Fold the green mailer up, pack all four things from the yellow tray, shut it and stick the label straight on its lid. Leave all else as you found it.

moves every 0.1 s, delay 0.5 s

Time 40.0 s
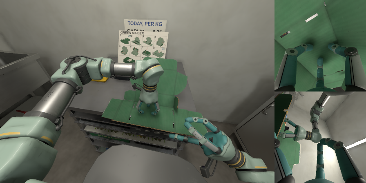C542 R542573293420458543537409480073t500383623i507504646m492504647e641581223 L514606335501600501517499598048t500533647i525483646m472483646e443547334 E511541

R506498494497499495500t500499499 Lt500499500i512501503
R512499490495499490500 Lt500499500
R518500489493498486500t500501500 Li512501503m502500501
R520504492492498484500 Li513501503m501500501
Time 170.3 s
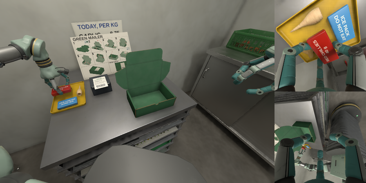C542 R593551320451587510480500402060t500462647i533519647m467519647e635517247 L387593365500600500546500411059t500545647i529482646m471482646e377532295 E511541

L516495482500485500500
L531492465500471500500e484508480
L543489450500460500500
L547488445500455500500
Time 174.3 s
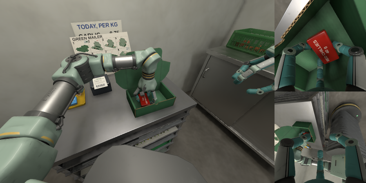C542 R592551320451587510480500402060t500462647i533519647m467519647e634517247 L513604351500600500402500480060t500545647i530482646m471482646e445545333 E511541

hold
hold
L497498500
hold
hold
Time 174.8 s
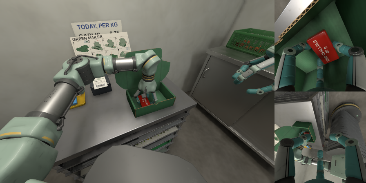C542 R592551320451587510480500402060t500462647i533519647m467519647e634517247 L513605351500600500403500475060t500545647i530482646m471482646e445547333 E511541

L498499499
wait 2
Lt500493499i499504500m501504500
Lt500501500i499500500m501500500
Lt500501500i501499500m499499500
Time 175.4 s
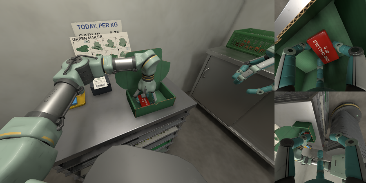C542 R592551320451587510480500402060t500462647i533519647m467519647e634517247 L513605351500600500403500475060t500545647i530482646m471482646e445547333 E511541

Lt500502500i503499500m497499500
Lt500503500i504499500m496499500
Lt500508500i512494500m488494500
Li512494500m487494500
Lt500503499
Lt500497499i505498500m495498500
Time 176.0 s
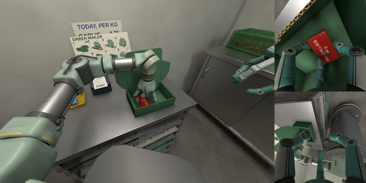C542 R592551320451587510480500402060t500462647i533519647m467519647e634517247 L513605351500600500403500475062t500547647i530481646m471481646e444547333 E511541

hold
Lt500498500
hold
hold
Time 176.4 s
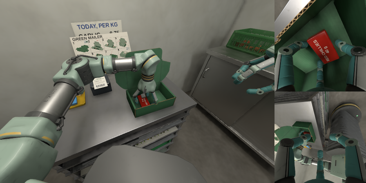C542 R592551320451587510480500402060t500462647i533519647m467519647e634517247 L513605351500600500403500475083t500554647i541476646m459476646e444547333 E511541

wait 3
L499489499
L499473499
L498456496
L497445491
L492447477
L485459460
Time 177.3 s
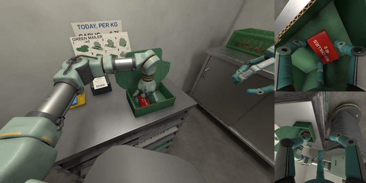C542 R592551320451587510480500402060t500462647i533519647m467519647e634517247 L513605351500600500403500475085t500551646i544475646m457475646e445547333 E511541

L474473449500503500500
L461483448500509500500
L449489453500515500500
L441493459500520500500
